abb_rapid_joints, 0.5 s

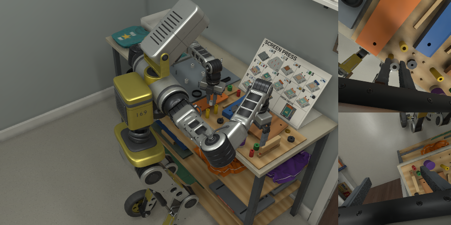R joints 30 111 -7 127 -60 98 -148, 264 -364 1090, 0 0 -100, 0 100 0, 110. L joints 80 26 -87 116 -99 92 -55, 348 48 901, 1 -1 -100, 59 -81 1, 19. Torso joints 396. Base. Camera -434 -1098 2051, 32 67 -66, 90 -44 -1
T_ROB_R: MoveAbsJ [30.3,111.2,-7.1,127.0,-60.2,97.5,-148.0], vmax, fine, tool0;
T_ROB_R: g_MoveTo 110.0;
T_ROB_L: MoveAbsJ [79.9,26.4,-87.4,115.7,-99.4,91.8,-55.2], vmax, fine, tool0;
T_ROB_L: g_MoveTo 19.1;
Set_torso [395.9];
Set_base [0.0,0.0,0.0];

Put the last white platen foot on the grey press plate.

T_ROB_R: MoveAbsJ [30.2,111.3,-7.0,127.0,-60.2,97.5,-148.0], vmax, fine, tool0;
T_ROB_L: MoveAbsJ [78.7,52.2,-86.0,125.1,-98.5,89.6,-69.2], vmax, fine, tool0;
T_ROB_L: g_MoveTo 13.1;
